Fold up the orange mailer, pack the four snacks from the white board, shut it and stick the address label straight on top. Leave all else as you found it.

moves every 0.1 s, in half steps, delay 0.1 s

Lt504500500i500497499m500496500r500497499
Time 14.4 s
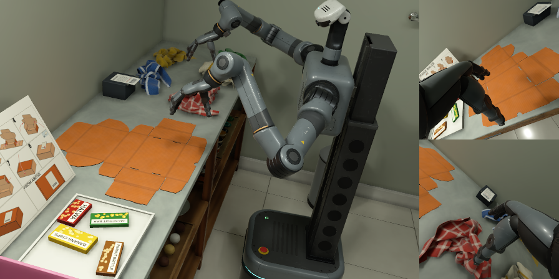C531 R513680718500600500401500516096t517487622i529606624m506607625r482607621e593663777 L505681595501600500599499484096t517513622i529394623m506393625r482393621e581691546

Lt520487501i501491496m500484495r498483493
Lt519478502i501493497m500482494r498483492
Lt512461502i501493497m500482493r498484491
Lt503461497i501493496m500483491r498485489
Lt500458490i501493496m500485491r498485489
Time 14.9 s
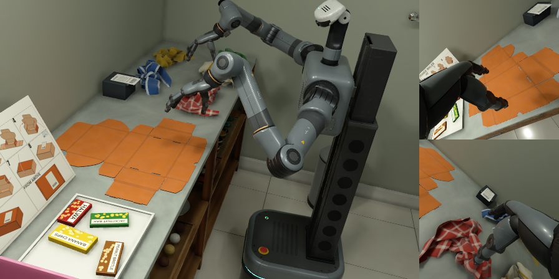C531 R513680718500600500401500516096t517487622i529606624m506607625r482607621e593663777 L505681595501600499599499484088t536483625i530386620m506372618r480374612e581691546

Lt500460483i501493496m500488492r499487489
Lt500465480i501493496m500492495r499491492
Lt499470477i501493496m500494497r499495494
Lt499478478i501493496m500495498r500497497
Li501493495m500495497
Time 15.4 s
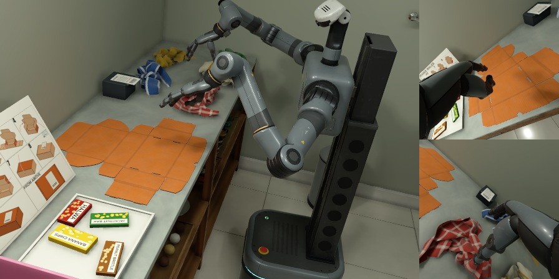C531 R513680718500600500401500516096t517487622i529606624m506607625r482607621e593663777 L505681595501600500599499484044t535427599i531377615m506355608r478357598e581691546

Li501494495m500494495
Li501493494m500495495
Rt504500500i500502499m500503499r500503499 Lt500500499i501493493
Rt520513501i501509496m500516495r498517493 Li501491491
Rt519522502i501507497m500518494r498517492 Li501490490
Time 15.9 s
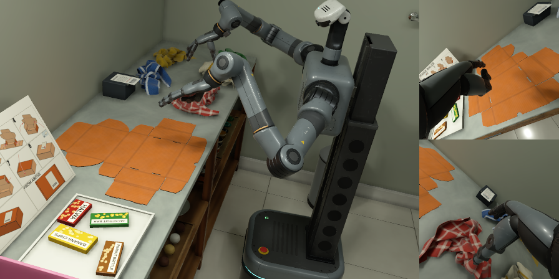C531 R513680718500600500401500516096t519488622i529606623m506609624r482609620e593663777 L505681595501600500599499484044t535418588i532367606m506348602r478355597e581691546

Rt512539502i501507497m500517493r498516491 Li501492492
Rt503539497i501507496m500517491r498516489
Rt500542490i501507496m500515492r498515489
Rt500540483i501507496m500511494r499513489
Rt500535479i501507496m500507496r499509491
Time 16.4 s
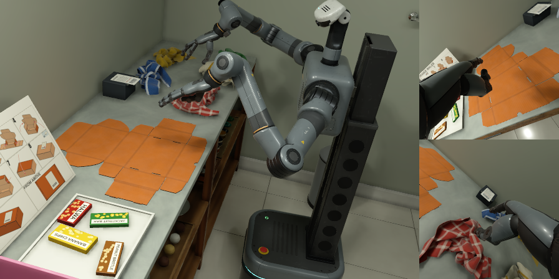C531 R513680718500600500401500516067t536542619i530615620m506638612r479637604e593663777 L505681595501600500599499484049t535418588i533357597m506347602r478355597e581691546

Rt499530476i501507496m500506496 Lt500500502
Rt499521478i501507496m500506497 Lt500500503
Ri501507496m500505497 Lt500500504
Ri501507496m500505497
Ri501506495m500505495
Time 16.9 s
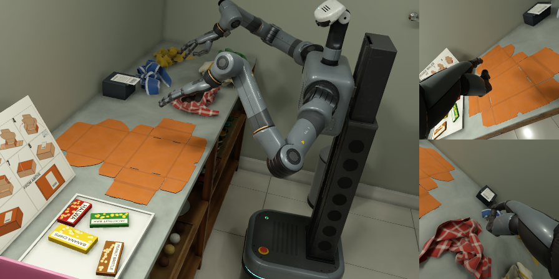C531 R513680718500600500401500516039t535580589i531624614m506647607r478644597e593663777 L505681595501600500599499484050t535418591i533357597m506347602r478355597e581691546

Rt500501499i501506495m500505495
R500494500i501508493m500503497 L500494500
R500480500i501510491e500482500 L500480500e500482500
R500464500i501509491e500464500 L500464500t500500499e500464500
R502452501i501508491e500454500 L502452501e500454500
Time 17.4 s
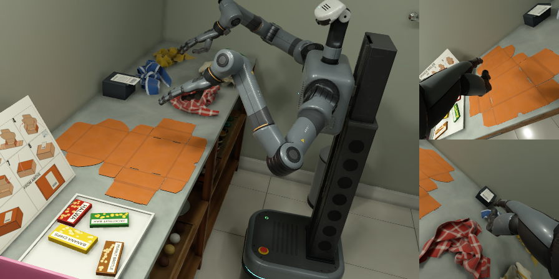C531 R512677718500600500401500516046t535582587i532636604m506653601r478644597e593662777 L505678595501600500599499484050t535418592i533357597m506347602r478355597e581690546

R503448499e498454499 L503450499t500500499e497452501
R500450500e498454499 L500450500e497452501
R500460500t500500502e500456500 L500458500e500456500
R500474500t500500503e504464502 L500472500e507466499
Rt500500504
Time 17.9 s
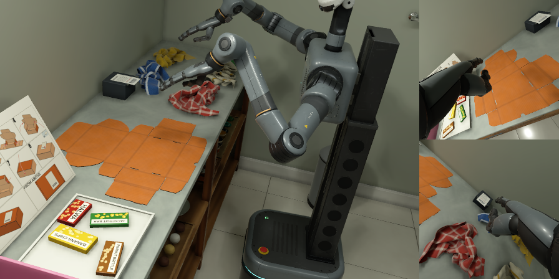C531 R513665718500600500401500516049t535582589i533642597m506653601r478644597e593649776 L505665595501600499599499484049t535418591i533357597m506347602r478355597e580677546

R500498500
hold
Rt500500501 Lt500500501
hold
B500500499
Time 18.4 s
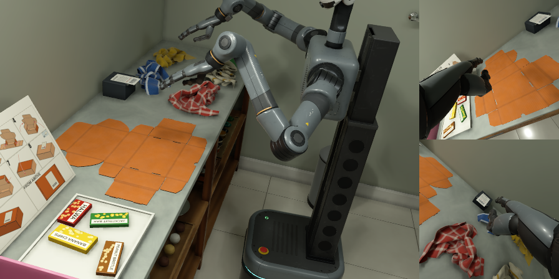C531 R512664718500600500401500516049t535582592i533642597m506653601r478644597e593647777 L505665595501600500599499484050t535418591i533357597m506347602r478355597e581675546

Rt500500499 B500500495
B500500488
B500500479
R501500503t500500499 L501500503 B500500471
Lt500500499 B500500464
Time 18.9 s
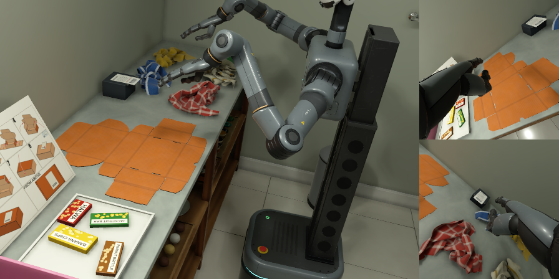C531 R515664723500600500402500520049t535582591i533642597m506653601r478644597e597647778 L503665601501600500598499480050t535418592i533357597m506347602r478355597e578675548

B500500457
R502500501 L499498502 B500500451
Rt500500501 B500500445
L501500503 B500500440
R501498503 B500500435
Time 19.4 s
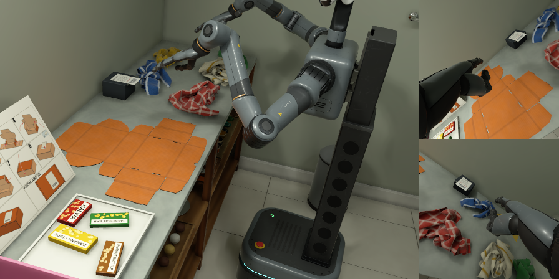C531 R529664745500600500407500537049t535582591i533642597m506653601r478644597e618647784 L495665627501600499593499462049t535418591i533357597m506347602r478355597e560675561

B500500430
R502498501 B500500425
Lt500500501 B500500422
R502500501 L501498503 B500500420
B500500417
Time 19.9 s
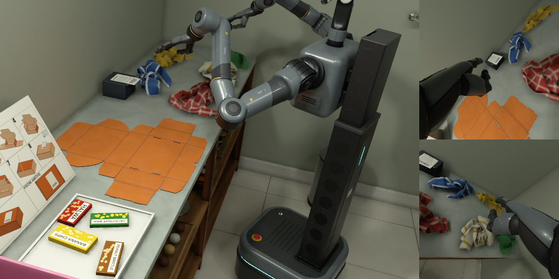C531 R558664773500600500421500561049t535582592i533642597m506653601r478644597e652647787 L492665669501600499579499439050t535418591i533357597m506347602r478355597e538675586

B500500415
R503500499 B500500414
B500500415
B500500416
Lt500500499 B500500419
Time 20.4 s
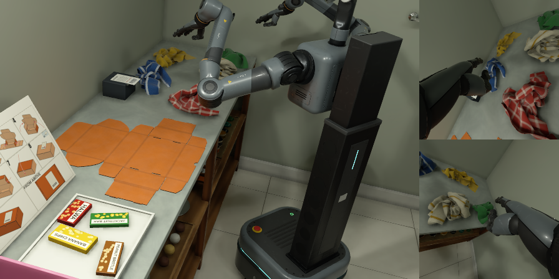C531 R599664795500600500444500583049t535582592i533642597m506653601r478644597e693647778 L504665716500600499556499417050t535418592i533357597m506347602r478355597e521675623

B500500420
B500500423
B500500427
B500500431
R498498499 L499500497 B500500436
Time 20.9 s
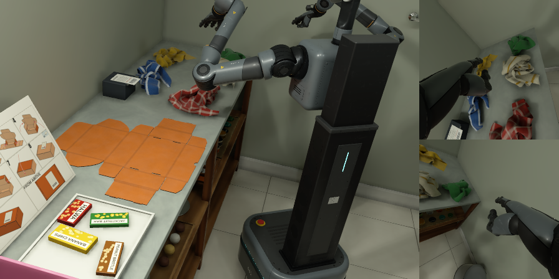C531 R640664802500600500470500595049t535582592i533642597m506653601r478644597e726647758 L527665753500600499530499405049t535418591i533357597m506347602r478355597e516675660

B500500442
B500500448
R498500499 L498500499t500500501 B500500455
B500500461
B500500468
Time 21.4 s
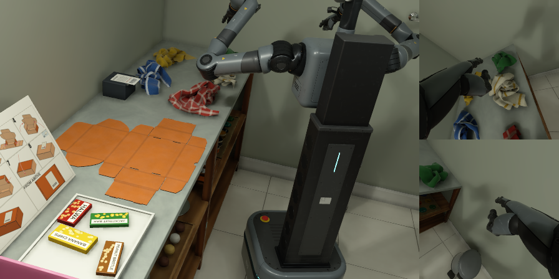C531 R669664800500600500489500599049t535582592i533642597m506653601r478644597e745647739 L548665775500600499510499401050t535418591i533357597m506347602r478355597e520675687

L498500499 B500500476
R497500501 B500500483
L496500498 B500500491
B498500497
Lt500500499 B492500501
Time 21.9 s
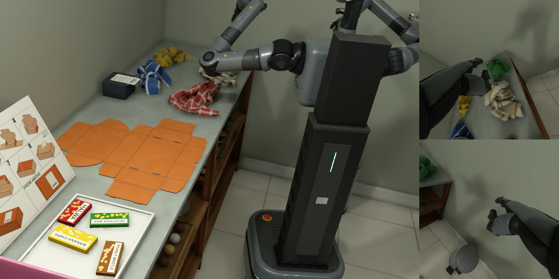C531 R678664798500600500496500600049t535582592i533642597m506653601r478644597e751647730 L556665781500600499503499400050t535418592i533357597m506347602r478355597e523675697

R499498497 B482500501
L501496494 B471500501
B461500500
B453500500
B446500500
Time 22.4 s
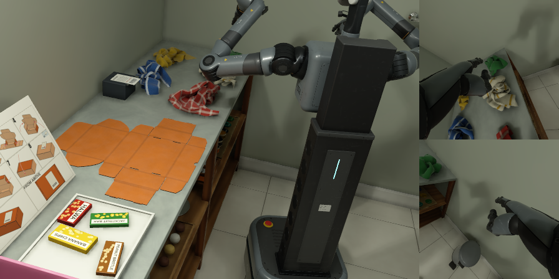C531 R678664784500600500496500600049t535582592i533642597m506653601r478644597e751647719 L556665767500600499503499400049t535418591i533357597m506347602r478355597e523675685

B440500500
Lt500500501 B435500499
B433500499
B432500499
B433500500
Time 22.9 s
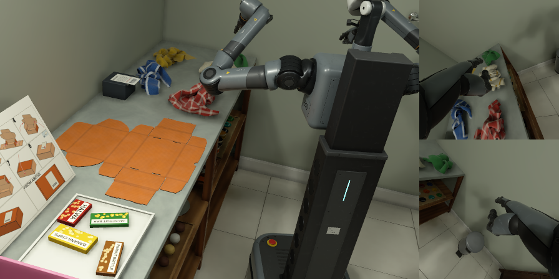C531 R679664749500600500496500600049t535582592i533642597m506653601r478644597e753647686 L558665733500600499503499400050t535418592i533357597m506347602r478355597e524675652

B434500500
B439500500
B444500500
Lt500500499 B451500500
B459500500
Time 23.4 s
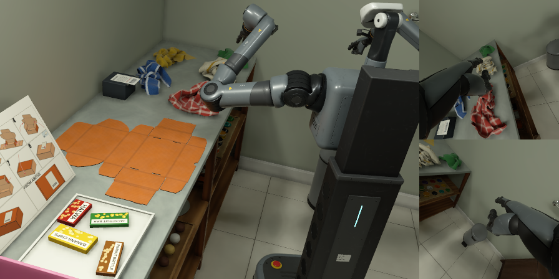C531 R680664716500600500496500600049t535582592i533642597m506653601r478644597e754647651 L558664699500600499503499400050t535418592i533357597m506347602r478355597e525675618

B468500500
B478500500
B488500500
B496500501
B500500507
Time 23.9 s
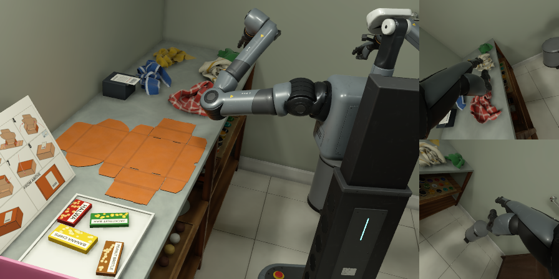C531 R681664702500600500496500600049t535582592i533642597m506653601r478644597e754647636 L559664686500600499503499400049t535418591i533357597m506347602r478355597e526675603

B501500516
Lt500500501 B501500526
R495498497 L496498495 B500500534
B500500541
B500500547
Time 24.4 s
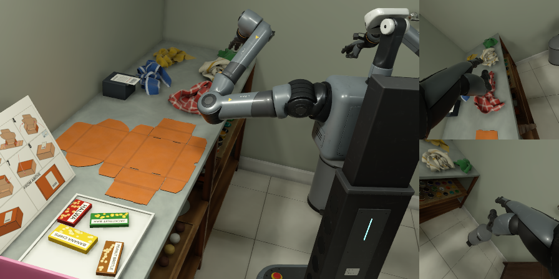C531 R669664706500600500488500599049t535582592i533642597m506653601r478644597e749647643 L549665679500600499511499401050t535418592i533357597m506347602r478355597e523675595

B500500553
L500500500 B500500560
R498498499 B500500565
L497500496t500500499 B500500570
R498500499 B500500575
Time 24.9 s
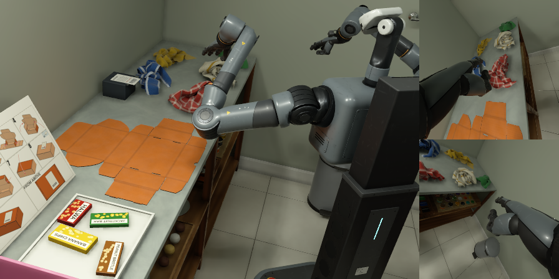C531 R637664707500600500467500594049t535582592i533642597m506653601r478644597e730647663 L526665655500600499533499405050t535418592i533357597m506347602r478355597e519675568

B500500579
B500500581
B500500582
B500500584
B500500585
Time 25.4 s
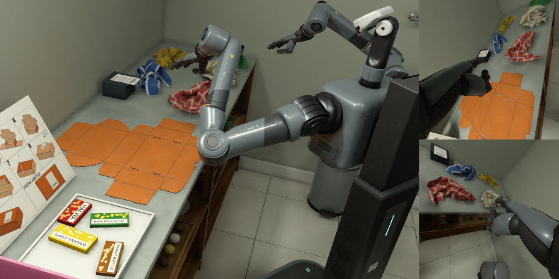C531 R595664698500600500441500580049t535582592i533642597m506653601r478644597e697647682 L504665615500600499559499419049t535418591i533357597m506347602r478355597e523675531

Lt500500501 B500500584
B500500581
B500500579
B500500576
B500500572
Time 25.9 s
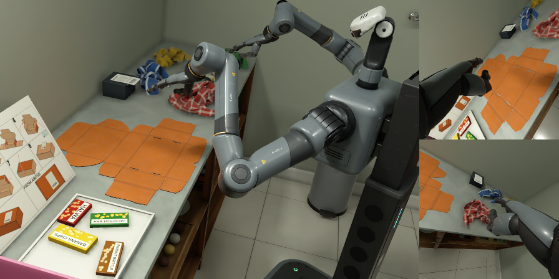C531 R556664676500600500419500559049t535582592i533642597m506653601r478644597e658647692 L495665569501600499581499441050t535418592i533357597m506347602r478355597e539675495

B500500567
B500500561
Lt500500499 B500500555
B500500549
L501500503 B500500542
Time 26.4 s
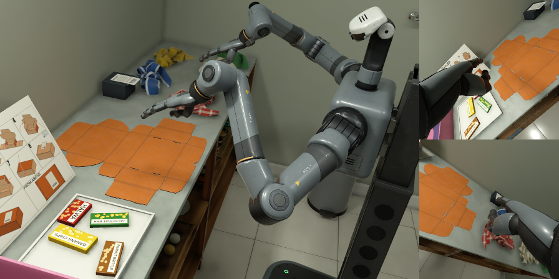C531 R532664652500600500408500538049t535582592i533642597m506653601r478644597e626647691 L498665533501600499592499462049t535418591i533357597m506347602r478355597e559675471

R502500501 B500500534
B500500526
B500500518
R501500503 L499498502 B500500510
R503500504 L498498504t500500501
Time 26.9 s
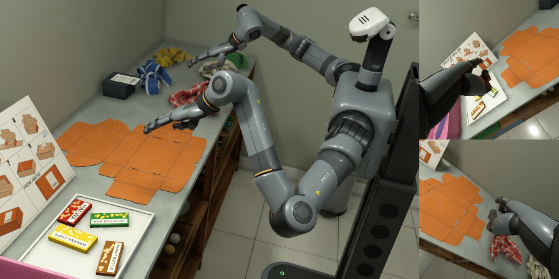C531 R524664639500600500404500528049t535582592i533642597m506653601r478644597e611647688 L501665518501600500596499471049t535418591i533357597m506347602r478355597e570675461

hold
L502500501
hold
hold
hold
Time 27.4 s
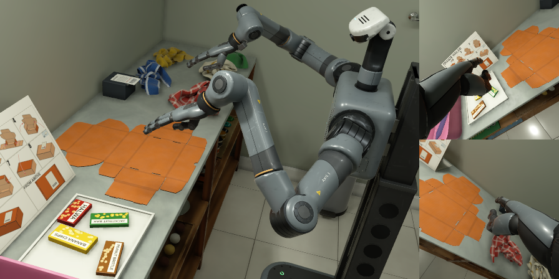C531 R524664639500600500404500528049t535582592i533642597m506653601r478644597e611647688 L501665518501600499596499472050t535418592i533357597m506347602r478355597e571675460

R500500500
R500502496496500500500 Lt500500499
R498504483488500500500
R496506470480502503500e499504502
R494508460471504502500e500510500
R496508450462506502500e502512501
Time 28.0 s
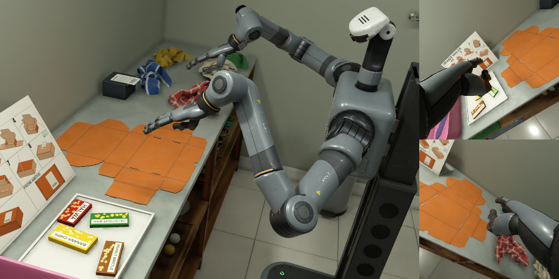C531 R523665635500600492404502528049t535582592i533642597m506653601r478644597e611648688 L501665518501600499596499472049t535418591i533357597m506347602r478355597e571675460

R494506440452508501500e502520501
R495500431442510498500e502524501
R496494425432514495500e499526497 Lt500500501
R496482420422518491500e504528500
R495468422412522486500e504534497
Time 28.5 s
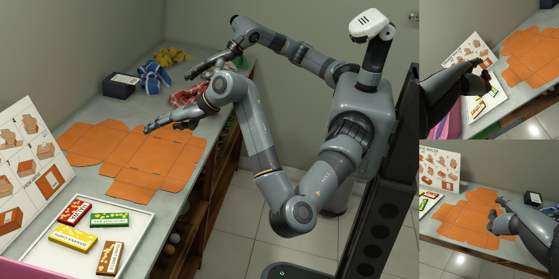C531 R522665617498585447407518532049t535582592i533642597m506653601r478644597e610653687 L501665518501600499596499472049t535418591i533357597m506347602r478355597e570675460

R492456432405526477500e507534499
R484444446396532470500e508536498
R475436466389536461500e507544495
R465428492384538454500e508546493
R455428519377538446500e512544495 Lt500500499
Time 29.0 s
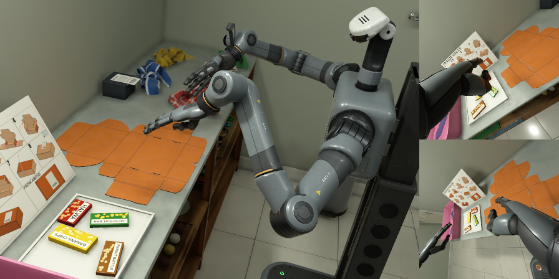C531 R518649598488512401425564517049t535582592i533642597m506653601r478644597e612662687 L501665518501600499596499472050t535418592i533357597m506347602r478355597e571675460

R446436543374540439500e512540495
R437452564373538437500e509540491
R437466573375536438500e505532491
R438482575376534439500e502524492
R443496574377532441500
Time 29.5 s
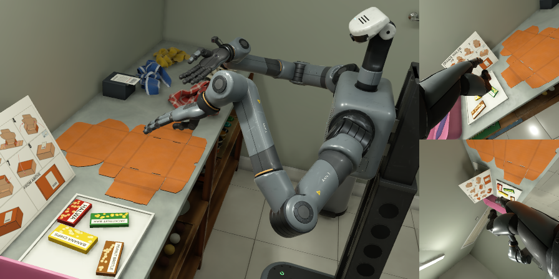C531 R502631612440437451465576445049t535582592i533642597m506653601r478644597e614672685 L501665518501600499596499472049t535418591i533357597m506347602r478355597e571675460

R451514571380530445500
R459534566380530448500e492510493 Lt500500501
R468554562379530449500e490506492
R476570560380532452500e490506492
R484586553383536456500e490508492
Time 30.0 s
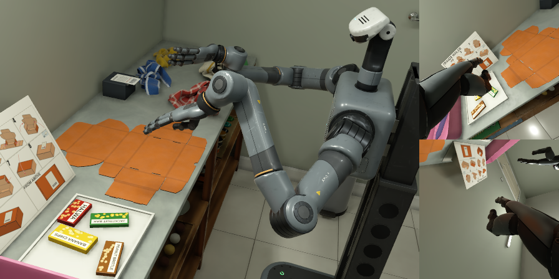C531 R487638634410473533466499406049t535582592i533642597m506653601r478644597e612676683 L501665518501600499596499472050t535418592i533357597m506347602r478355597e571675460

R495596545388540459500e489506491
R503602545394544460500e491500495
R511606547404550459500e489496496
R519604549417552456500e489494496 Lt500500499
R526596544434546454500e489488499
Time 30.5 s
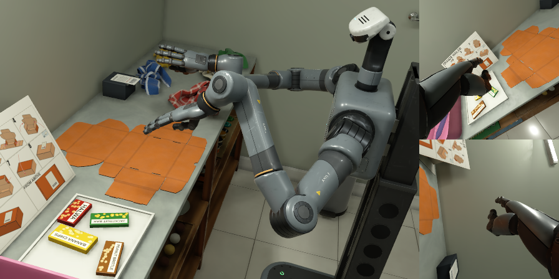C531 R487668649434556550425446462049t535582592i533642597m506653601r478644597e609677681 L501665518501600499596499472050t535418592i533357597m506347602r478355597e571675460

R531582535447540455500e488484500
R534570526458534456500e488484500
R536562518464526457500e490486501
R537554511469520460500e493488501
R536548506473512462500e496492500
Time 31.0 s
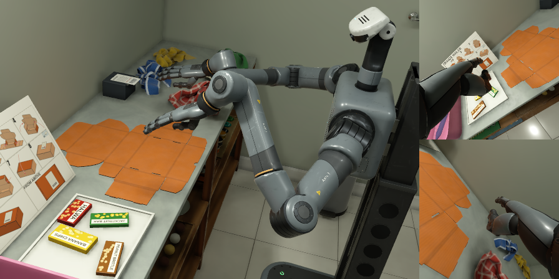C531 R496692656482595527404477514049t535582592i533642597m506653601r478644597e607674681 L501665518501600499596499472049t535418591i533357597m506347602r478355597e571675460

R531538501476506469500e497492501 Lt500500501
R528530499478502474500e499496502
R523524499480500478500e499496502
R518520496483496481500e499496502
R514514496487496486500
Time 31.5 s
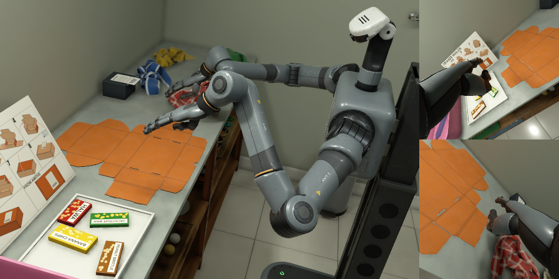C531 R506702656511599506403510521049t535582592i533642597m506653601r478644597e607672681 L501665518501600499596499472050t535418592i533357597m506347602r478355597e571675460

R511510497490496490500
R509508496490498492500
R505504498494498494500 Lt500500499
hold
R500500500
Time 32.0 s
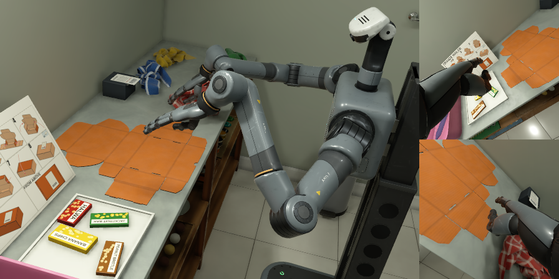C531 R509705655521598497404521516049t535582592i533642597m506653601r478644597e607672681 L501665518501600499596499472049t535418592i533357597m506347602r478355597e571675460

hold
hold
L495506504
L475538525498502495500
L453574547496504486500t500500501
L441592557495504484500
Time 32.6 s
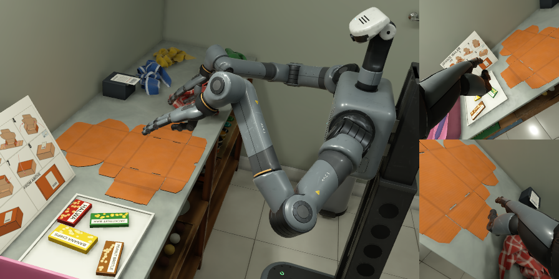C531 R509705655521598497403521516049t535582592i533642597m506653601r478644597e607672681 L499668520502600499596498471049t535418591i533357597m506347602r478355597e569675461

L439594560496504486500
L442594559495504488500
L443594553497504489500
L444600547498504492500
L446604539498502495500
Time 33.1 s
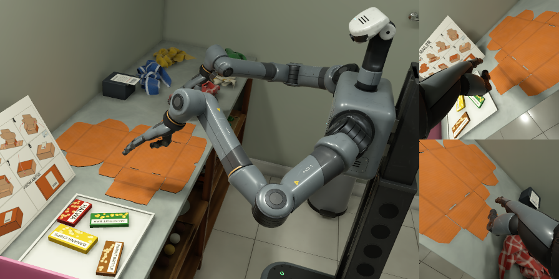C531 R509705655521598497403521516049t535582592i533642597m506653601r478644597e607672681 L484693535517598494593482468050t535418592i533357597m506347602r478355597e559678473

L449610527499500497500t500500499
L455604516
L473566508
hold
L500502500
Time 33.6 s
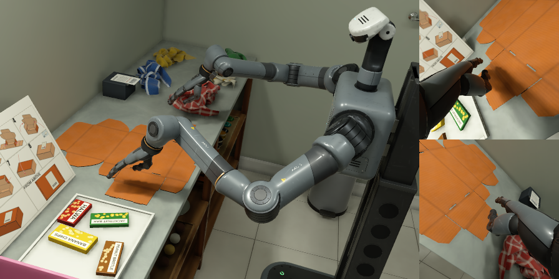C531 R509705655521598497404521516049t535582592i533642597m506653601r478644597e607672681 L472718541520598493592478468049t535418591i533357597m506347602r478356597e555684483

hold
R497504501 L497504501
R479530505 L485518503t500500501
R459560507 L474532506
R450576509 L472538505
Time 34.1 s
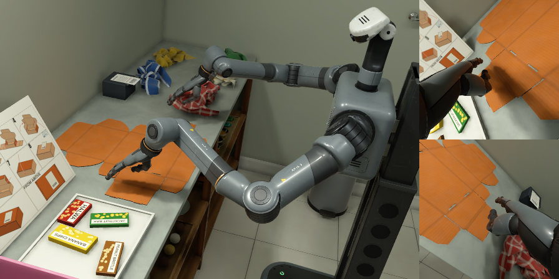C531 R507708656521598497404521516049t535582592i533642597m506653601r478644597e606673680 L471720541519598493592479468049t535418591i533357597m506347602r478356597e555685484

R449576510499500502500 L477538504
R458570509 L487534502
R471564507 L495530502
R484556505 L499528502
R495546502 L500524500t500500499
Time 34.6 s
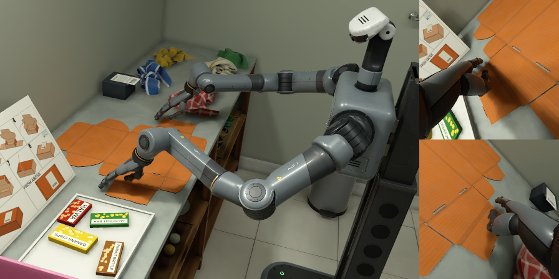C531 R495727658521598496404521516049t535582592i533642597m506653601r478644597e598678672 L466730542520598493592479468050t535418592i533357597m506347602r478356597e554686489

R500528500 L501516498
Rm500497503 Lm500501502
Rm500494507 Lm500503504
Rm500491510 Lm500505507
R503512499m500489512 L503510499m500507507
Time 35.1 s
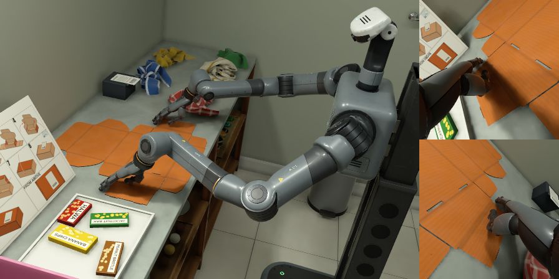C531 R494732658517598497403518516050t535582592i533642597m506655598r478644597e599681671 L466732542518598493593481468050t535418591i533357597m506345600r478356597e555688489

R516510495m500488512e507496508 L514510496m500505506
R534510492m500489512 L533510491t500500501m500503503
R563510485 L562510484m500505505
R588510478m500489512 L584508476m500504504
R598512476m500488513 L595508473i500501500m500507507r500501501
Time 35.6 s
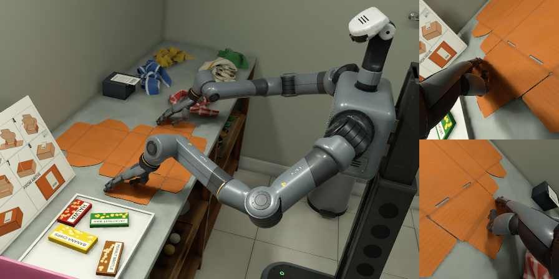C531 R500731656517599497403517516050t535582592i533642597m506654600r478644597e605681675 L472733541517598494593482468051t535418592i533357596m506344598r478355596e559690483

R598512476m500490510 L594506474i500500499m500510511r500502502
R598514476m500496505 L593508476i500501500m500512512
R595514477m500501498e563494526 L591508475t500500499m500509510
R574512482m500503496 L573508479i500500501m500508509
R551510487m500505493 L551510487m500506507r500499499e525490475
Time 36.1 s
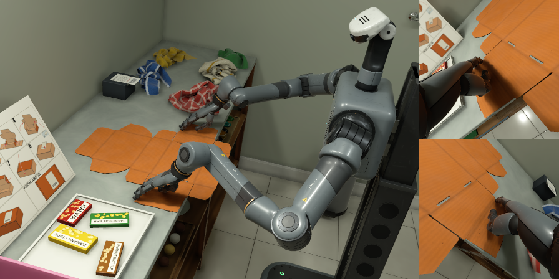C531 R525732650516599497403517516051t535582592i533642596m506655599r478644597e624683684 L496733534516599494593483467049t535418592i533358596m506347601r478357598e576692467

R526510494i500501500m500505492r500500501 L524510493
Ri500499502m500504492r500498503 L511510497
R503506499i500497505m500500501r501496506
Rt500500499i499494506m500498503r501494506 Lm500507509
R501504503498498495500i499496504m500496506r500497503 L504502497499502493500t500500501
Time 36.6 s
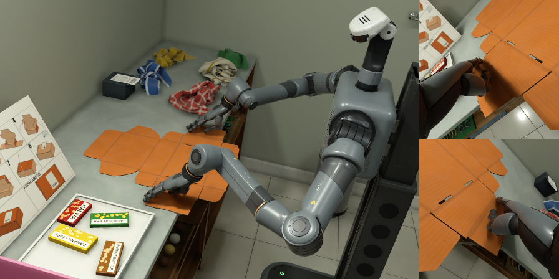C531 R531732648518598497403518516054t535582592i534644595m506660593r478646595e629682686 L502733533516598494593482467050t535418591i533357597m506346600r478356597e580691463

R493492512500490500500t500500498i500503495m500494507r500504494 L503468490499514497500m500509511
R483478523499482506500r499505493 L509436484502530501500m500508509
R473468528498478512500i501505494r499505493 L529444489506542506500m500499498
R471468527498476517500t500500501i501505493r499505494 L552478497508546507500m500494493
R470484525498476517500i500502497r500503496 L563500503509548505500
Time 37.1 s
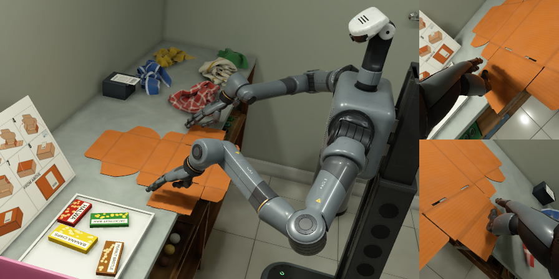C531 R527728652512599498401512505050t535582589i533644596m506653601r478645596e630679687 L505724531513599493585485449046t535418592i533357597m506354610r478355597e582685458

R467500523496476516500t500500502i500500499r500500499 L565508506507548504500t500500499m500494493
R465510522496476516500r500496505 L565510506508548507500m500494493
R466512520496476516500 L566510504508548507500t500500499m500494493
R469512519494476515500 L566510504509548505500t500500499
R466512520494476515500 L566512504509548505500
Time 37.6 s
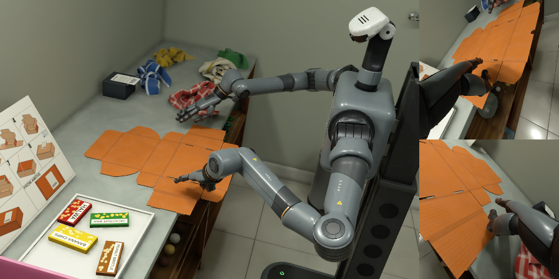C531 R518727659497600496402497481049t535582592i533643597m506653601r478645596e630678688 L522725532504600496554495416049t535418591i533357597m506347602r478355597e596681450

R465514522494476515500 L563516505509548505500m500500499
R465514522495476518500 L560526508509546505500t500500501
R465512522495476518500 L543546510507534504500m500502502
R466512520496476516500 L524562511504522500500
R465514522496478516500 L510558508503510499500t500500501
